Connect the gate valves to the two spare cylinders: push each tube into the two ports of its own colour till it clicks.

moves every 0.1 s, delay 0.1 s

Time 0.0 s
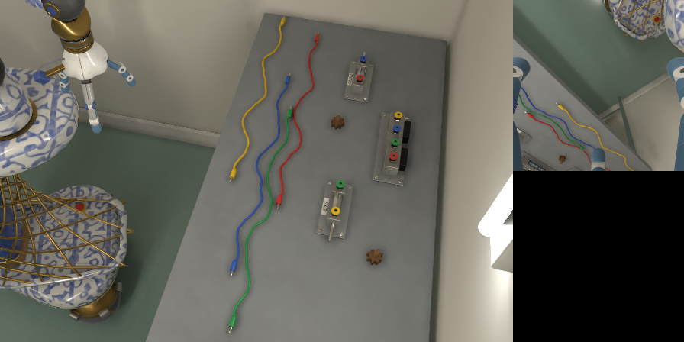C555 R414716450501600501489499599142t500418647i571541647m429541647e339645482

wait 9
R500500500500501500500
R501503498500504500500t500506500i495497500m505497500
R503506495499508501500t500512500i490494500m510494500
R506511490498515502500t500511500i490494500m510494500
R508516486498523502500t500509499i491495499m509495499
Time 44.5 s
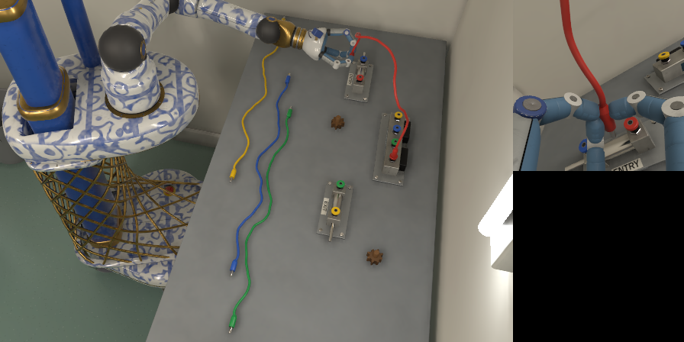C555 R571764532596506471481588456006t500493630i512512631m491501628e435753583

R517512489497497495500e514534480
R511511495e510515489
R506508497499500499500e505506495
R502504499e502502498
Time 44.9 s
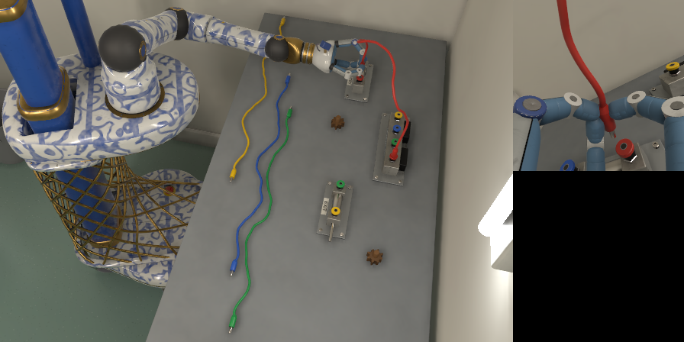C555 R577768529597498475489587451006t500493630i512512631m491501628e440770574

R501502499e501500500
hold
hold
hold
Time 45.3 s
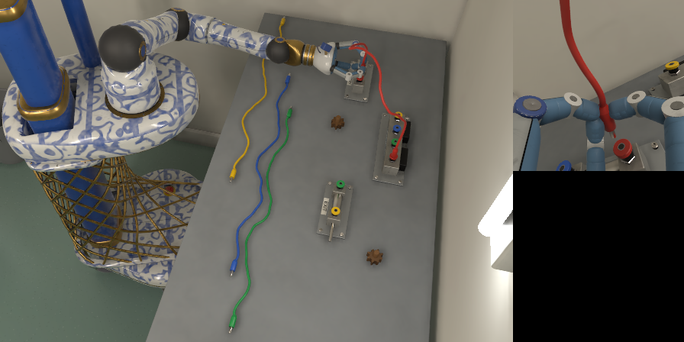C555 R577768528597498475489586451006t500493630i512512631m491501628e441770573

hold
hold
hold
hold
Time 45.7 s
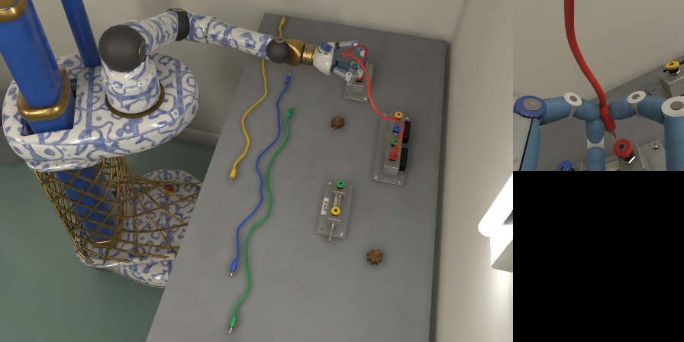C555 R577768528597498475489586451006t500493630i512512631m491501628e441770573

hold
hold
R499502502495500501500e499501500
R499504503489500502500e498501500
R499506504486500502500i483485486m514496490e498500500
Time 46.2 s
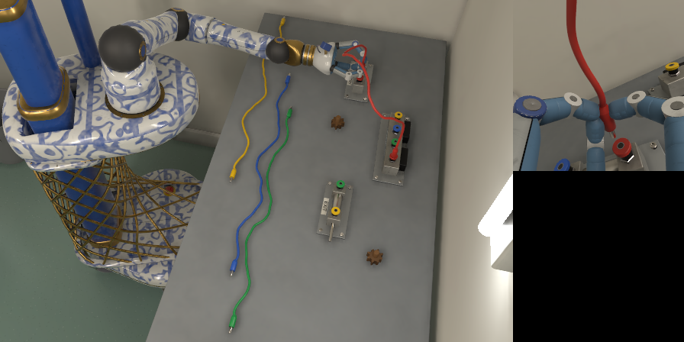C555 R577769529597498475488584447006t500493630i512512631m491501628e441770574

R500506503487500502500e499500500
R500506502492501502500e499501500
R500506500e500500500
R500507500e500500500
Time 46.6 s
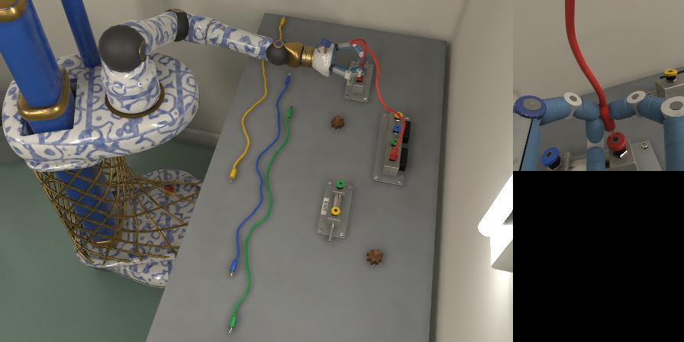C555 R577772530597497474485575435006t500493630i512512631m491501629e440771573

R500507500e500500500
hold
hold
hold
